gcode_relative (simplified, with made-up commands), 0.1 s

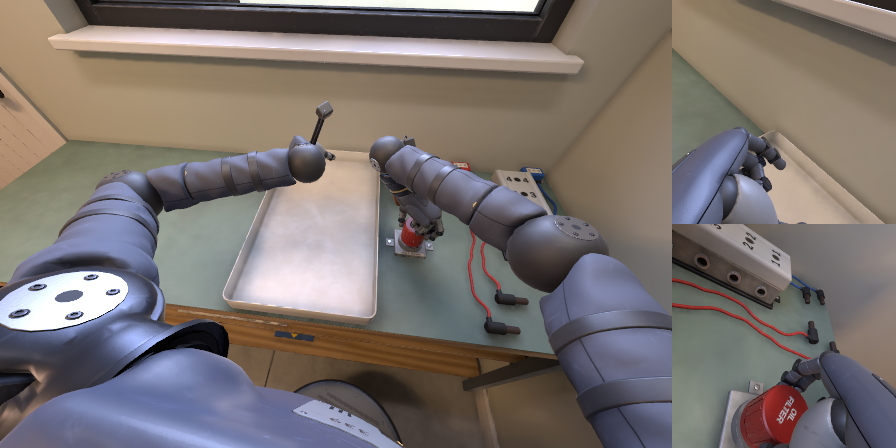R 557 24 76, 1 1 -100, -4 -100 -1, 51, tips 16 13 124, 24 80 126, 6 79 125, -10 43 56, -22 42 51. L 620 328 170, 77 -14 -62, -18 -98 0, 40, tips 15 -9 125, 15 -84 125, 6 -44 74, -10 -40 66, -21 -40 59. Base. Head 26 51. Camera 118 34 577, 56 28 -78, 44 -90 0

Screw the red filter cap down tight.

T1 G91 G1 X0.3 Y-0.9 Z0.5 A0.0 B0.0 C2.6 S53.5
T1 M100 (thumb) 0.1 -1.6 0.1
T1 M100 (index) -0.2 1.7 0.2
T1 M100 (middle) -0.1 1.6 0.3
T2 G91 G1 X0.0 Y0.0 Z0.0 A0.0 B0.0 C0.0 S39.2
